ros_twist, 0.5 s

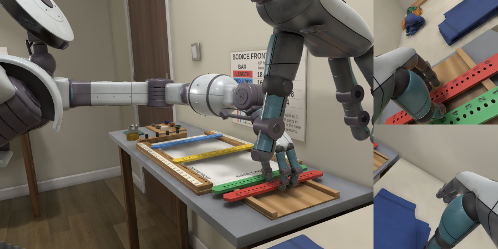R 479 -710 268, 0 0 -100, 100 0 0, 119, tips 21 -14 152, 30 130 154, 6 130 155. L 726 -293 23, 2 -8 -100, -7 99 -8, 39, tips 21 -28 153, 30 -88 154, 6 -87 155. Camera 224 -984 363, 34 92 -20, 93 -36 -6

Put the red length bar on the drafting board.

right_twist: {linear: {x: 0.000, y: 0.000, z: 0.000}, angular: {x: 0.00, y: 0.00, z: 0.00}}
right_gripper: {position: 0.119}
right_thumb: {thumb_x: 0.000, thumb_y: 0.000, thumb_z: 0.000}
right_index: {index_x: 0.000, index_y: 0.000, index_z: 0.000}
right_middle: {middle_x: 0.000, middle_y: 0.000, middle_z: 0.000}
left_twist: {linear: {x: 0.000, y: 0.000, z: 0.000}, angular: {x: 0.00, y: 0.00, z: 0.00}}
left_gripper: {position: 0.027}
left_thumb: {thumb_x: 0.000, thumb_y: -0.012, thumb_z: 0.000}
left_index: {index_x: 0.000, index_y: 0.011, index_z: 0.001}
left_middle: {middle_x: 0.000, middle_y: 0.012, middle_z: 0.000}
